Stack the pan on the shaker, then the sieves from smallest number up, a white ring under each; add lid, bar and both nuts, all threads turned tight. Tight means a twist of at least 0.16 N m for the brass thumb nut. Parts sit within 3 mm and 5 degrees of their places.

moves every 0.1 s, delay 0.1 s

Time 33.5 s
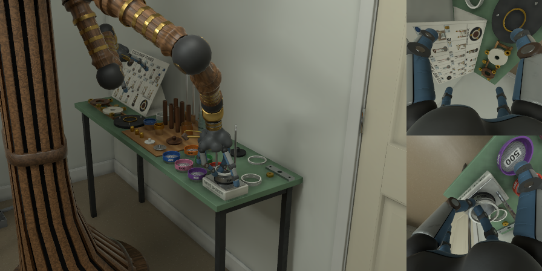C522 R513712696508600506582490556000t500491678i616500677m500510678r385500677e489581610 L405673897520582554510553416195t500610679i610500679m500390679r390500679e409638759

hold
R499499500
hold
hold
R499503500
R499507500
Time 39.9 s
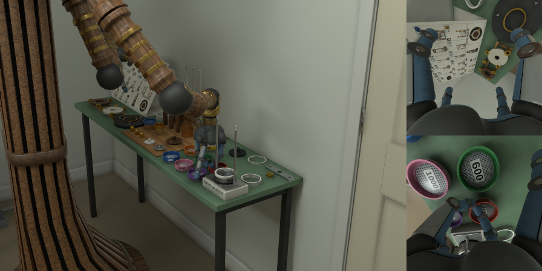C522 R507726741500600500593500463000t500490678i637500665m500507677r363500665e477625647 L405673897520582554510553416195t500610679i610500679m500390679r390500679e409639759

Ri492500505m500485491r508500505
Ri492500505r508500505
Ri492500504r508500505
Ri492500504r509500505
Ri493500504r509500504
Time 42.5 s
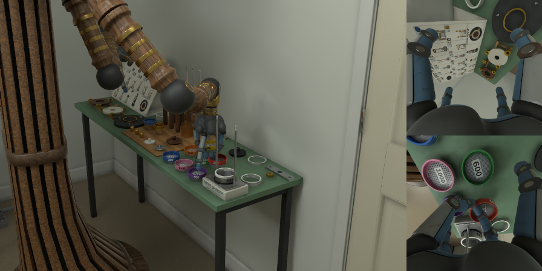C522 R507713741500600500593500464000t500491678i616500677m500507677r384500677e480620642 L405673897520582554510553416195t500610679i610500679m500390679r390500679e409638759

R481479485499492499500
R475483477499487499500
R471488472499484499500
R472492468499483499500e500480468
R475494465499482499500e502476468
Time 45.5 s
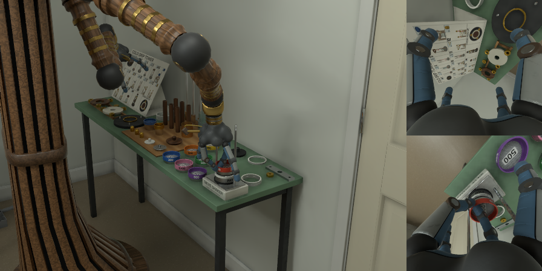C522 R513708696508599506582490557000t500491678i616500677m500507677r385500677e489580608 L405673896520582554510553416195t500610679i610500679m500390679r390500679e409638759

R499508500
R499505501
R499502501
Rm500485490
hold
hold
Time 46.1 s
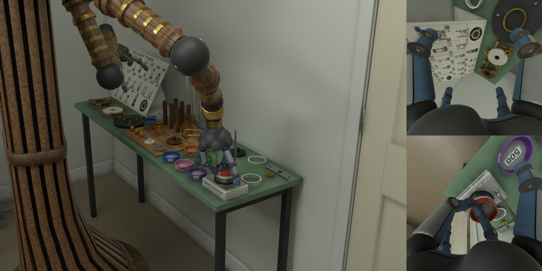C522 R514711696508599506582490557000t500490678i616500677m500507677r385500677e488582609 L405673896520582554510553416195t500610679i610500679m500390679r390500679e409638759

hold
Rt500505497m500492495
R499501500t500501500m500499500
Rt500499500m500501500
Rt500499500m500502500
Rt500498499m500503500
R499500500t500497499i502500499m500504500r498500499
R499496500t500494500i514500493m500509502r487500493
R499492501t500496500i520500489m500510502r483500491
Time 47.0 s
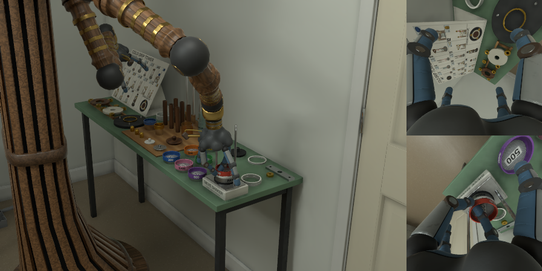C522 R514711696508599506582490557005t500486678i617500676m500510677r383500676e488582608 L405673896520582554510553416195t500610679i610500679m500390679r390500679e409638759

R499489501i519500488m500506502r479500487
R497487500i514500490m500502501r487500491
R492481495500498500500t500500501i510500492r489500492e502484493
R488473491499495500500i507500494r493500495
R490464492499491500500r495500496
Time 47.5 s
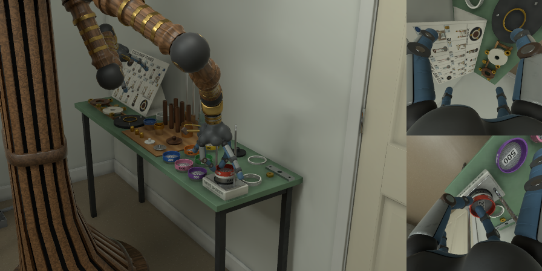C522 R512704695509599506581490558015t500483679i643500661m500518679r359500661e489575605 L405673897520582554510553416195t500610679i610500679m500390679r390500679e409639759

R495457497500487501500r497500498
R501454500500483501500i501500499e515451500
R506454503499482501500r499500499e518448506
R509457507499481501500e517450509
R510461508499481501500e515455512
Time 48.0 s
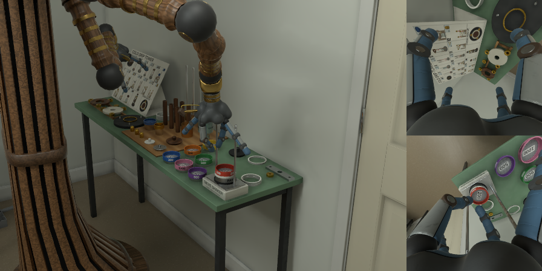C522 R512680694506600507561491579015t500483679i646500658m500518679r355500658e495549604 L405673896520582554510553416195t500610679i610500679m500390679r390500679e409639759

R511466508499481501500e513460513
R510470507499482501500e511464514
R511473508500482500500e509468514
R512478509500481500500
R512481509499481500500
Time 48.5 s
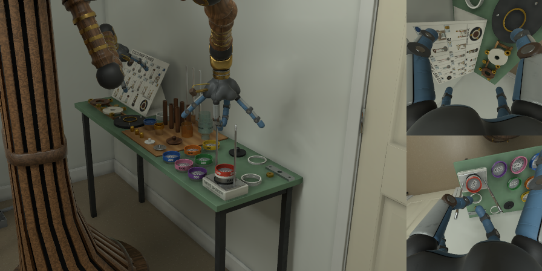C522 R518663698503600507529492595015t500483679i646500658m500518679r354500658e501530611 L405673896520582554510553416195t500610679i610500679m500390679r390500679e409639759

R513483508499482500500
R513487506499482500500
R513490505499482500500
R514494504499481500500
R514498504499481500500e507498512
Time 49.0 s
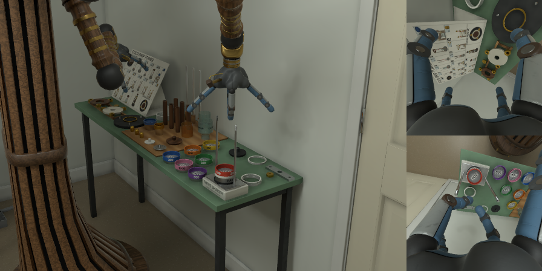C522 R526656701500600506493494600015t500483679i646500658m500518679r354500658e504524617 L405673897520582554510553416195t500610679i610500679m500390679r390500679e409639759

R515501502499482500500e507500512
R516503501499482499500e506504509
R516507501499482499500e507508510
R516510500499481499500
R517513499499481499500
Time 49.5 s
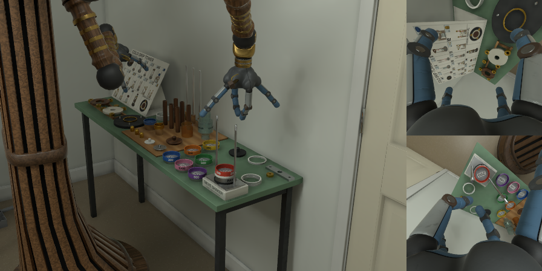C522 R536659702498600504458496591015t500483679i646500658m500518679r354500658e507526622 L405673897520582554510553416195t500610679i610500679m500390679r390500679e409638759

R517515499499482499500
R516519499499482499500
R516522500499482499500e508519513
R516526503499482498500e509520517
R516529505499481498500e508527515 Le500501500
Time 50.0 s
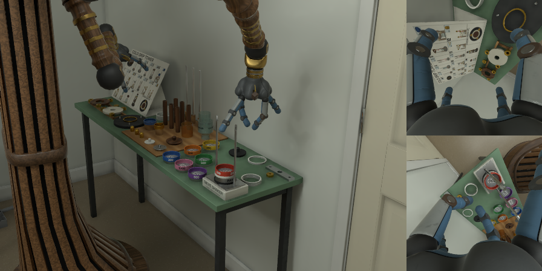C522 R546670701497600502429497570015t500483679i646500658m500518679r354500658e511536628 L405673896520582554510553416195t500610679i610500679m500390679r390500679e409639759

R514534508500481498500e504542510
R514538510500482498500e503546513
R511545513499483498500e505544523
R511547517499483498500e506540531
R508549520500485498500e504540533
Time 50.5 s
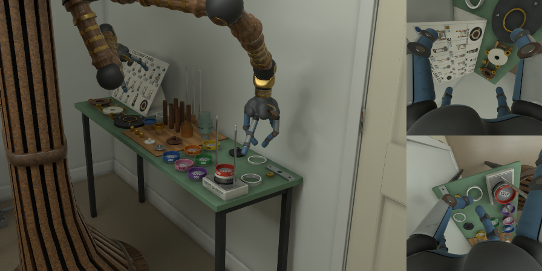C522 R554692706498600500409499541015t500483679i646500658m500517679r354500657e514558638 L405673896520582554510553416195t500610679i610500679m500390679r390500679e408639759

R506548520500487498500e501542533
R504545517500489498500e493547523
R502540513500492498500e491545520
R500532507e493532517
R500523504501498499500e495521514
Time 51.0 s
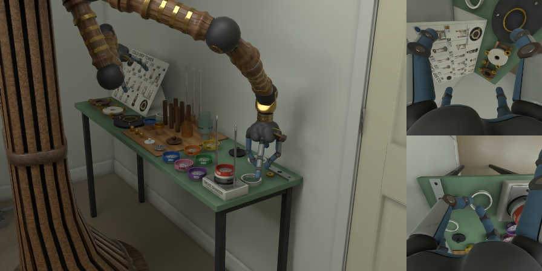C522 R557717715499600499402499521015t500483679i646500658m500517679r354500657e511580650 L405673897520582554510553416195t500610679i610500679m500390679r390500679e409639759

R500512502501499499500
R499503501
hold
hold
hold
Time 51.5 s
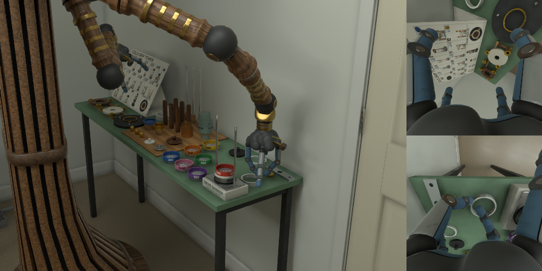C522 R558722715500600500402500520015t500483679i646500658m500517679r354500657e511582652 L405673897520582554510553416195t500610679i610500679m500390679r390500679e409638759

R498505500
R497512500
R496514501
R497512501t500504500m500497500
R498509501t500506500m500495500
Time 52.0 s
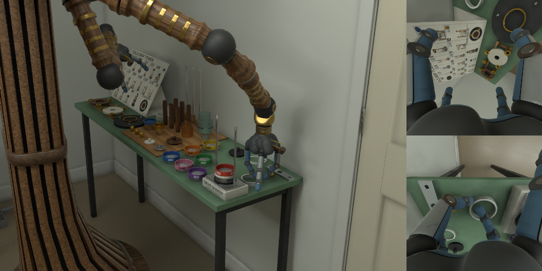C522 R557727715500600500402500520015t500483679i646500658m500517679r354500657e509587654 L405673897520582554510553416195t500610679i610500679m500390679r390500679e409638759

R498507501t500506500
Rt500506500m500495500
Rt500506500m500495500
Rt500501500m500494500
Rt500505497i499500501m500493496r501500501
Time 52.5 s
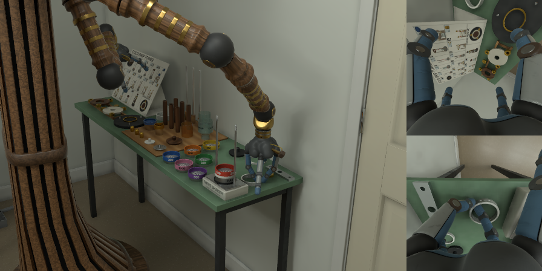C522 R557729716500600500402500520001t500491680i646500658m500512680r354500657e508588655 L405673897520582554510553416195t500610679i610500679m500390679r390500679e409638759

Rt500510493i493500506m500487491r506500505
Rt500514491m500483488r508500506
Ri492500506r508500506
R499499500i492500506m500482489r508500506
Ri492500506r508500505
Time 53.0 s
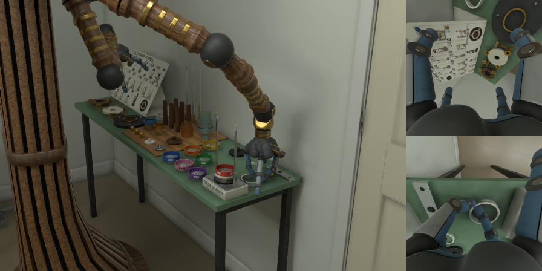C522 R557730716500600500402500520000t500492679i637500665m500511679r363500664e508589655 L405673897520582554510553416195t500610679i610500679m500390679r390500679e409638759

Ri492500505r508500505
Ri492500505r508500505
Ri492500505r507500504
Ri492500505r507500504
Ri493500504r507500504
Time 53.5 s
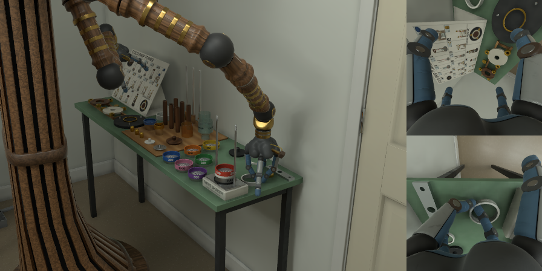C522 R557730715500600500402500520000t500492679i625500673m500511679r375500672e508589655 L405673897520582554510553416195t500610679i610500679m500390679r390500679e409638759

hold
Rr506500503
hold
hold
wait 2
R499497500
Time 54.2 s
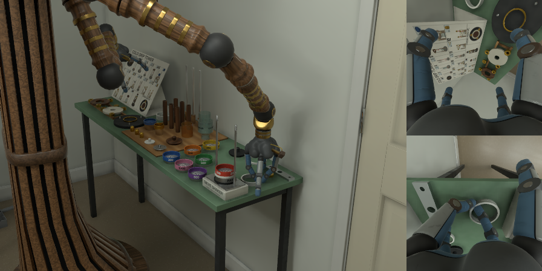C522 R557730715500600500402500520000t500492679i620500676m500511679r383500676e508589655 L405673897520582554510553416195t500610679i610500679m500390679r390500679e409638759

R499495500
R499492500
R499489500
R499487500e505491500
R498487501
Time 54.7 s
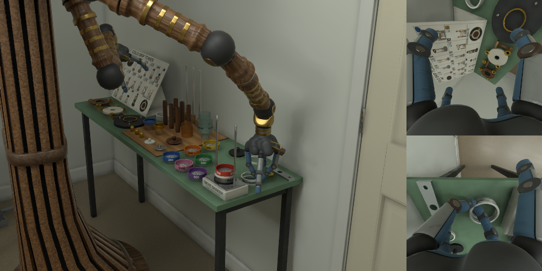C522 R557726715500600500402500520000t500492679i620500676m500511679r383500676e510585653 L405673897520582554510553416195t500610679i610500679m500390679r390500679e409638759

R499488501
R499490500
R499494500
hold
hold
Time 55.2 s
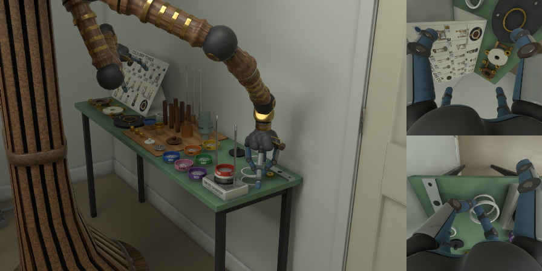C522 R557722715500600500402500520000t500492679i620500676m500511679r383500676e511582651 L405673897520582554510553416195t500610679i610500679m500390679r390500679e409638759

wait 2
R499486503500502500500
R499474507500504500500
R499467513499509500500
R497467519500514500500e509482507
R497468520500517501500
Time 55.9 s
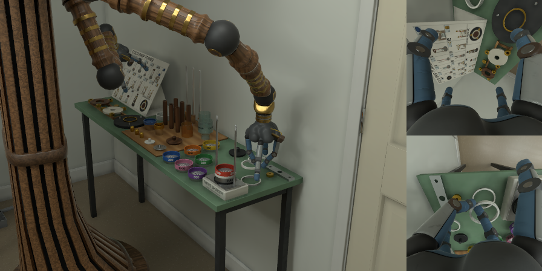C522 R557711720500600500405500530000t500492679i620500676m500511679r383500676e513574650 L405673896520582554510553416195t500610679i610500679m500390679r390500679e409638759

R495472518500518501500
R493476513500518501500
R492477508500518501500t500512493i498500500m501481488r501500501
R490478501501518501500e502487493
R489479496501518501500i498500501e500488488
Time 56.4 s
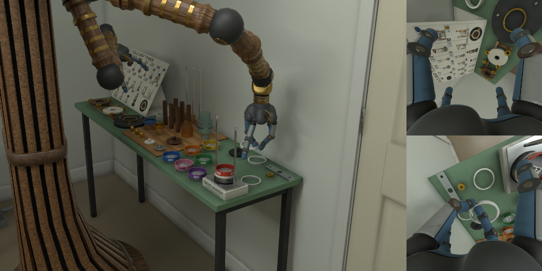C522 R554697727499600500421499561000t500492679i618500676m500511679r384500677e515567648 L405673897520582554510553416195t500610679i610500679m500390679r390500679e409639759

R490477492500518501500i498500501e498489484
R491476488500518501500e497488481
R493472483501517501500e496484476
R493469479501517501500e494482472
R492465476501518501500e492479470
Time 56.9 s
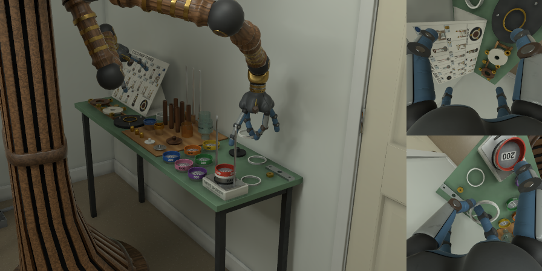C522 R549683720499600502446498584000t500492679i616500677m500511679r384500677e513558635 L405673897520582554510553416195t500610679i610500679m500390679r390500679e409639759

R490461474501518501500e489478467
R486459474501518501500e487475466
R480459474501517501500e485473466
R473462474501516501500e481475464
R468467474501517501500e478479464
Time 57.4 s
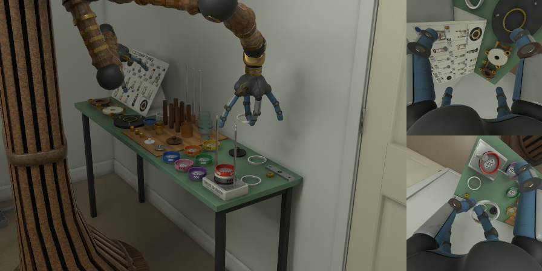C522 R542662706500600505478495597000t500492679i616500677m500511679r384500677e504543615 L405673896520582554510553416195t500610679i610500679m500390679r390500679e408639759

R462476474501517501500e476484465
R459484474502517501500e474488467
R460495477501518501500
R463504481501518501500
R468514486501518501500
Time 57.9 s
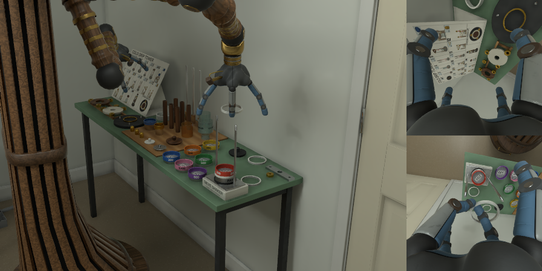C522 R521653692502600507512493599000t500492679i616500677m500511679r384500677e489539597 L405673896520582554510553416195t500610679i610500679m500390679r390500679e408638759

R474521489501518501500
R479529493500518501500
R484533497500517500500e492534496
R488536499500517500500e493536499
R491538501500518500500e492540501
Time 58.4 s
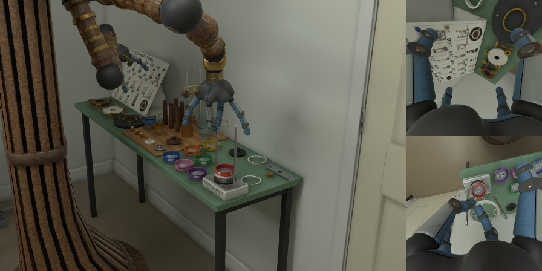C522 R510668688504600508545491589000t500492679i616500677m500511679r384500677e482556592 L405673896520582554510553416195t500610679i610500679m500390679r390500679e408639760

R493539504500518499500e492543504
R495539505500518499500e491544506
R497539507500518499500e490544508
R499539509500518499500e490544511
R503538511500517499500e493541515
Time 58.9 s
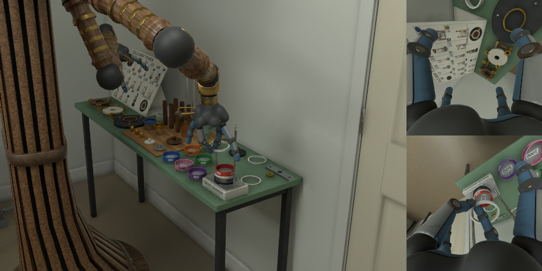C522 R508691690507600506573491568000t500492679i616500677m500511679r384500677e477580596 L405673896520582554510553416195t500610679i610500679m500390679r390500679e408639759

R507534512500514499500
R510525512500509500500
R511516511500505500500
R507507507500502499500
hold
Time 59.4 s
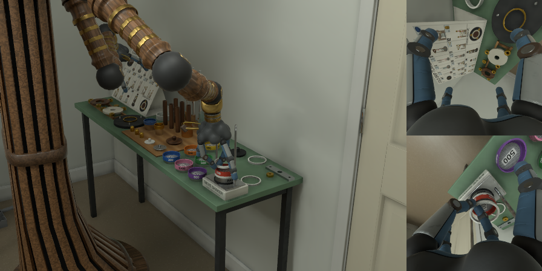C522 R513706696507600505585491552000t500492679i616500677m500511679r384500677e477592604 L405673897520582554510553416195t500610679i610500679m500390679r390500679e408639759

hold
hold
hold
Rm499481488
hold
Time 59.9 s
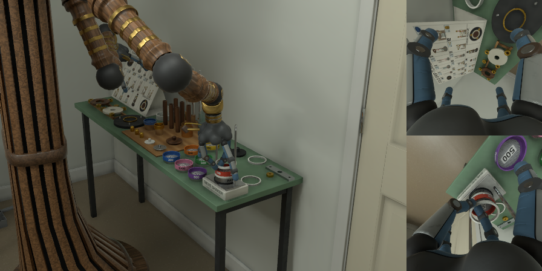C522 R513706696508600505585491552000t500492679i616500677m500511679r384500677e477592603 L405673896520582554510553416195t500610679i610500679m500390679r390500679e408639759

hold
R499503500500499500500
R499507500500498500500
R498507501
R498505501
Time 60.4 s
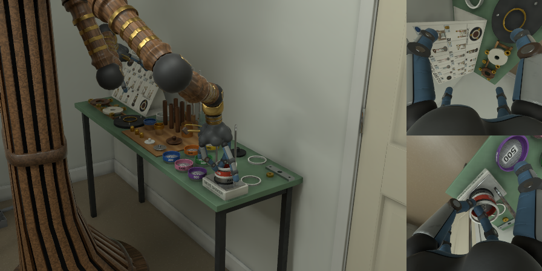C522 R513708696508600505584491554000t500492679i616500677m499511679r384500677e477593604 L405673896520582554510553416195t500610679i610500679m500390679r390500679e408639759

hold
R499500500
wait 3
R499500501
R499500502t500509495m500485491
Rt500503498m500495497
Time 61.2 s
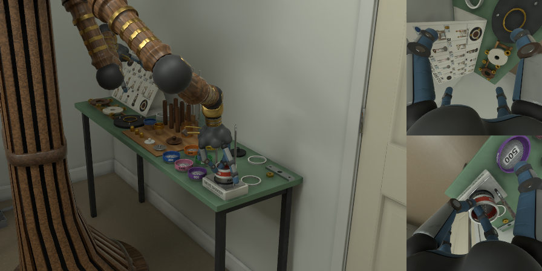C522 R513709696508600505584491554000t500492679i616500677m499511679r384500677e477594604 L405673896520582554510553416195t500610679i610500679m500390679r390500679e409639759

R499501501t500499500m500501500
Rt500499500m500501500
Rt500498500m500502500
Rt500498500
Rt500493500i506500497m500505500r494500497
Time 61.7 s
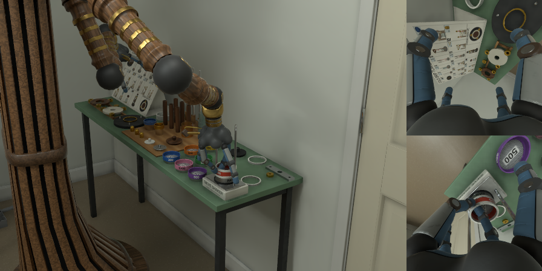C522 R513709697508600505584491554004t500490679i616500677m499513679r384500677e477594605 L405673896520582554510553416195t500610679i610500679m500390679r390500679e408639759

R499496500t500493500i517500491m501506500r483500491
R499492500i517500490m501504500r480500489
R499489500i516500489r482500488
R497487500i515500489r489500491
R489485497i511500492r492500493
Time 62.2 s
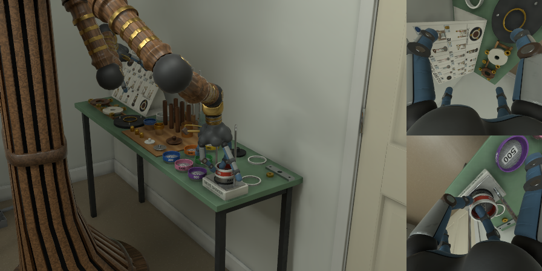C522 R513706696508600505584491554016t500483679i636500665m500518679r363500665e477592603 L405673897520582554510553416195t500610679i610500679m500390679r390500679e408639759

R480484493i507500494
R474484495500502500500e491494488
R470483501500505500500e492498492
R468481510499507501500r495500496e494506499
R467481519499508502500
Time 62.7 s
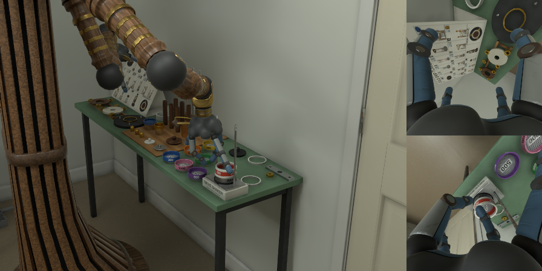C522 R501697695508600504586490550016t500483679i645500658m500518679r358500661e471591598 L405673896520582554510553416195t500610679i610500679m500390679r390500679e408639759

R472481526499510503500i501500500
R478481530498510503500
R487481533498510503500
R496482534499511503500
R505483532499511503500
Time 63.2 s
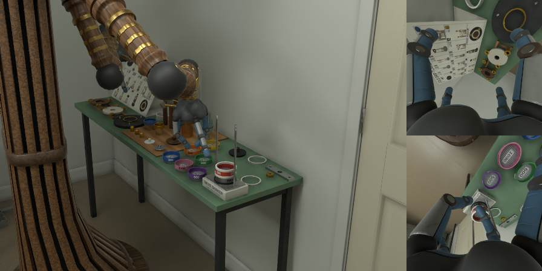C522 R490687711504600501594496533016t500483679i646500657m500518679r354500658e475602610 L405673897520582554510553416195t500610679i610500679m500390679r390500679e409638759

R511485527499510502500
R514487520500509501500e512506520
R513490513500507500500
R508494506500504500500
hold
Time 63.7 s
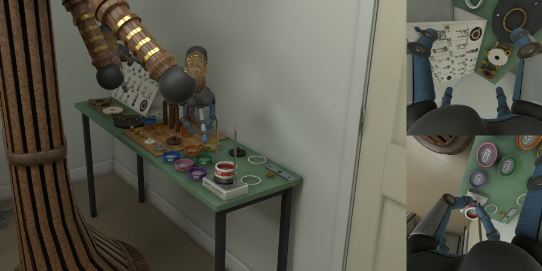C522 R496680722501600499599499516016t500483679i646500657m500518679r354500658e480606619 L405673897520582554510553416195t500610679i610500679m500390679r390500679e409638759

hold
hold
B500501500
B499506500
B497514500
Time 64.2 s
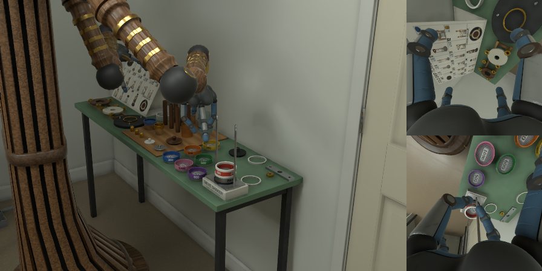C522 R497680722501600500599499516016t500483679i646500657m500518679r354500658e480606620 L405673897520582554510553416195t500610679i610500679m500390679r390500679e408638760

B495525500
B493535501
B491544501
B490551501
B489557500
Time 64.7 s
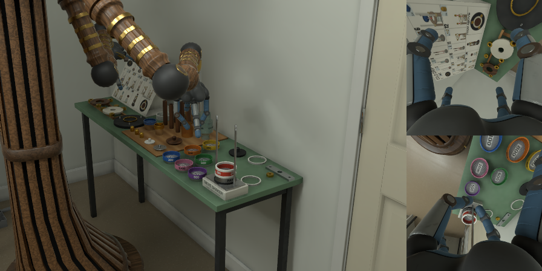C522 R486680738501600500599499516016t500483679i646500657m500518679r354500657e468606638 L394673912520582554510553416195t500610679i610500679m500390679r390500679e396639778

B488561500
B487563500
B487564501
B487564501
B487562501
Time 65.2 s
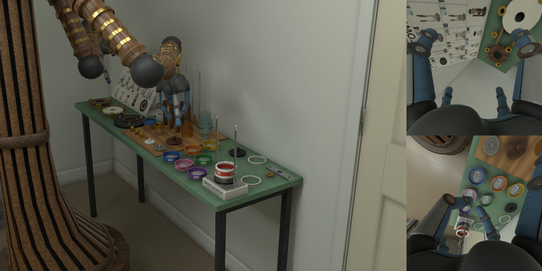C522 R467680767501600500599499516016t500483679i646500657m500518679r354500658e449606667 L374673941520582554510553416195t500610679i610500679m500390679r390500679e377638807

B488558501
B490552501
B491545500
B492536500
B494527500
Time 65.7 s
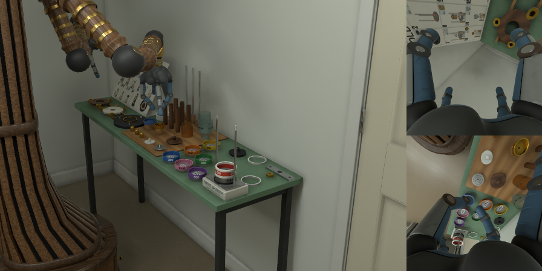C522 R450680793501600500599499516016t500483679i646500657m500518679r354500658e433606691 L357673967520582553510552415195t500610679i610500679m500390679r390500679e361639830

B497517500
B499508500
hold
hold
hold
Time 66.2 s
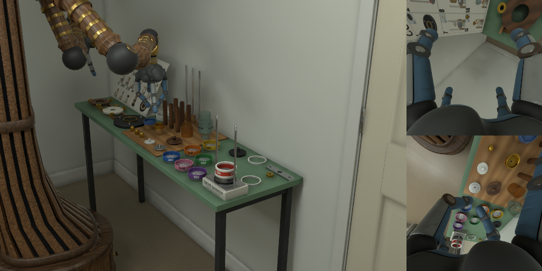C522 R447680797501600500599499516016t500483679i646500657m500518679r354500658e431606695 L354673972520582554510553416195t500610679i610500679m500390679r390500679e358638834

hold
hold
hold
hold
hold
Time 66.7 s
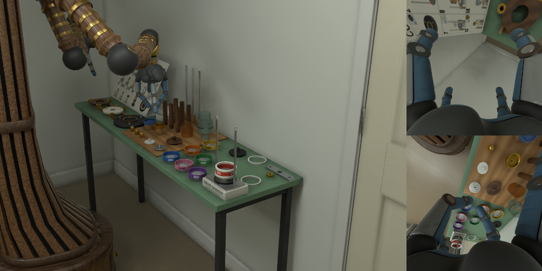C522 R447680797501600500599499516016t500483679i646500657m500518679r354500658e431606695 L354673972520582554510553416195t500610679i610500679m500390679r390500679e358638834

Rt500499500
Rt500489504m500511504
Rt500460509m500539509
Rt500432505m500566506
Rt500434498m500568499
